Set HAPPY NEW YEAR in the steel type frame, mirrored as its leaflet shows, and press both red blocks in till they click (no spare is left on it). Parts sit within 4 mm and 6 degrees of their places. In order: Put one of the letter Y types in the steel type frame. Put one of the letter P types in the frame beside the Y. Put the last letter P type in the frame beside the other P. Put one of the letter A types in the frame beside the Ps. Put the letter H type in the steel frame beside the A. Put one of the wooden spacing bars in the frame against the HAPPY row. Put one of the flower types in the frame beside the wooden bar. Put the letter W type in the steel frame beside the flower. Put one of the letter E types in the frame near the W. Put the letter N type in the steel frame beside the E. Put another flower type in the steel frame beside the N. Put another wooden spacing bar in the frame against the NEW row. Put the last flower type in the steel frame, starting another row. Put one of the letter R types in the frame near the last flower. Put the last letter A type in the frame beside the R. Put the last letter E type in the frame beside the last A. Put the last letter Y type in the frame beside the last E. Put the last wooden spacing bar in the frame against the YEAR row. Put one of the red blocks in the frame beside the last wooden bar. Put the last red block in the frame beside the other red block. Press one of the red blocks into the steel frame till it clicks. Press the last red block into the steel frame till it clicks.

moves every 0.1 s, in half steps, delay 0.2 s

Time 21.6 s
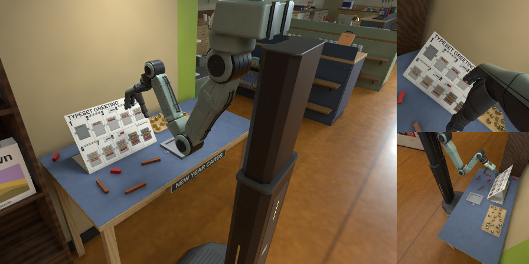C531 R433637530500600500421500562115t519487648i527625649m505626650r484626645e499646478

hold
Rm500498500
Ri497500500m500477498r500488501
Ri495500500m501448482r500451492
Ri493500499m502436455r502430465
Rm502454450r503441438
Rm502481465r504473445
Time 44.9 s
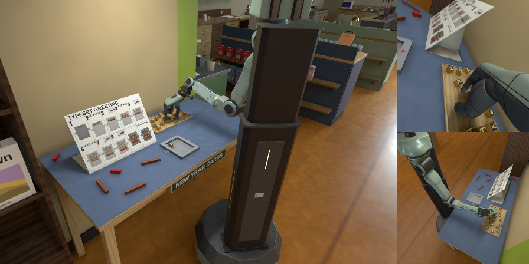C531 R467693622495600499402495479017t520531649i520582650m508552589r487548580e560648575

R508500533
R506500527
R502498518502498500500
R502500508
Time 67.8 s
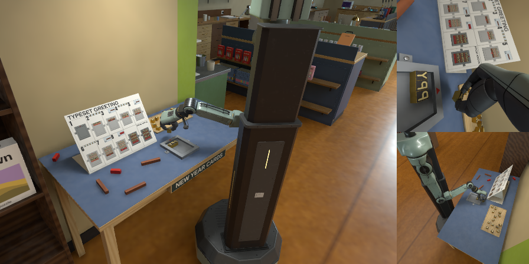C531 R470689575505586550402495517009t520536648i521575650m508554576r487551567e581654552

R537500455500562498500
R534502459500554498500
R522510470499538496500
R512516483499524496500
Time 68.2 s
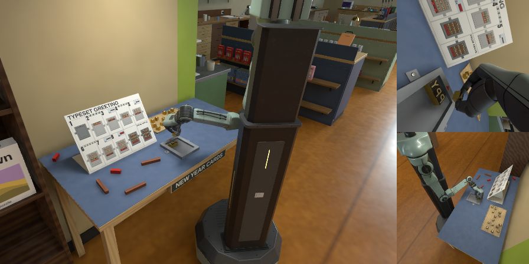C531 R479689565525587543419494558009t520536648i521575650m508554576r487551567e572653548

R506510492
hold
hold
R500502500
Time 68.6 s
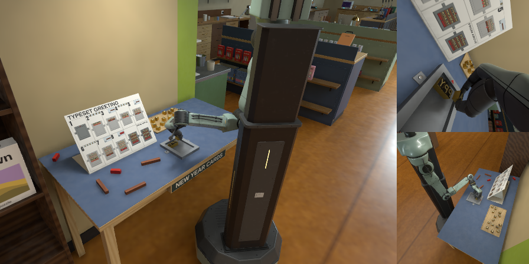C531 R482691561532586539429495570009t520536648i521575650m508554576r487551567e569653547

R500510502
R502518501
R502528501
R502530501498500500500
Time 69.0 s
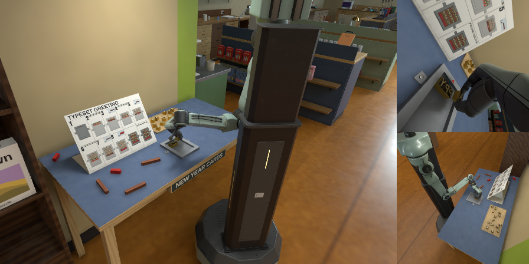C531 R482692561532586539429495570009t520536648i521575650m508554576r487551567e569653547

R502520500
R497508497
hold
R497500497
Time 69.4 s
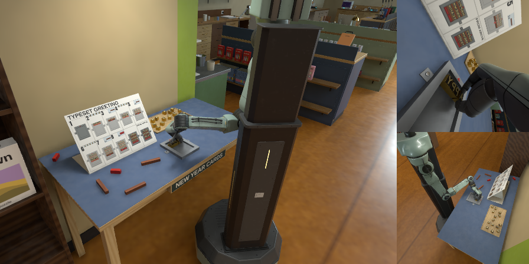C531 R482698561533586538429496570009t520536648i521575650m508554576r487551567e569653547

hold
hold
Rt502510498i502490498m500500499r500501500
R498500499t501503499i501497499m500500499
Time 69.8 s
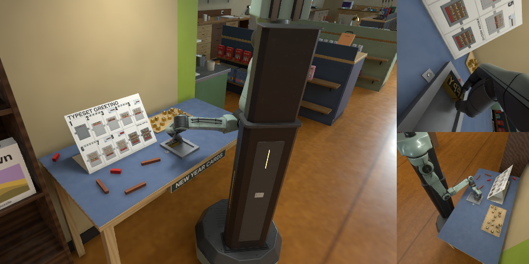C531 R482698561532587538429496570009t519536648i521575650m508554576r487551567e569653547

Rt500499500i500500499m500500501r500499500
Ri499500500m500500501r500499500
Ri499501500
R500498500t500499500
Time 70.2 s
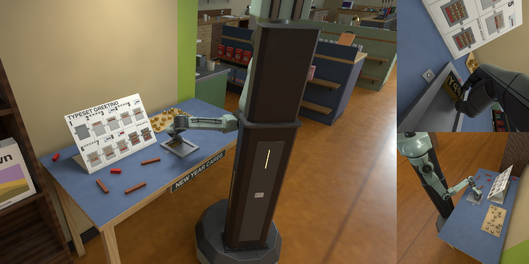C531 R481698561532587538429496570012t519534648i521576650m508554577r487550567e569653547

R502486500t500497500i500503500
R500472502t501496500
R496466507499498502500
R487468515497494503500t500499500i499502500m500500502r500499505
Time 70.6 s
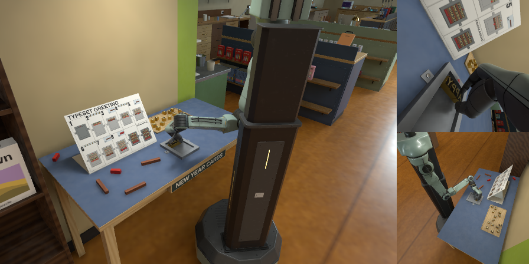C531 R481695561532587538428496570016t519531648i521579650m508554577r487550567e569653547

R473480535492488508500m500499509r500499506
R459492553485480514500i500502499r500499507
R447498566479474515500m500500504r500499507
R441498573477472518500i500501500m500500503r500499506
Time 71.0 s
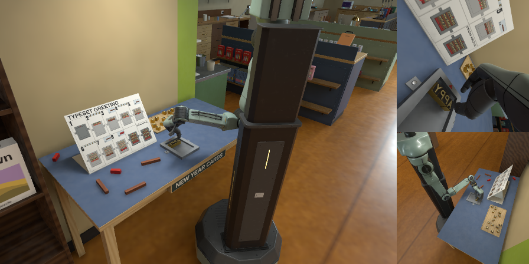C531 R475691568524591534422496563017t519530648i520582650m508552584r487549573e571653549

R439500576477472518500m500500503
R441500573477472516500
R441498573475472516500m500500503
R441498573475472514500i500499500
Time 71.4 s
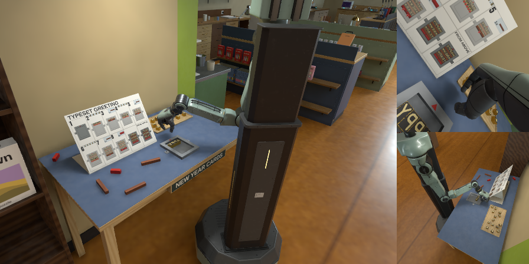C531 R461691583508598520411498546018t519530648i520583650m508552587r487548579e569653554

R442502571476474514500
R455508555482480510500
R474516537489488507500
R488512517495494505500
